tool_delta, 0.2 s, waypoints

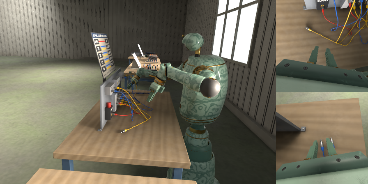R -80 503 1982, -60 80 -9, -16 -1 99, 28. L 85 363 1155, -38 91 18, 43 0 90, 25. Base. Camera 1429, 1 27 96, 100 -4 0

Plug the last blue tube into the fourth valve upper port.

R500500500500500500500 L489489495499499501500 B500500500
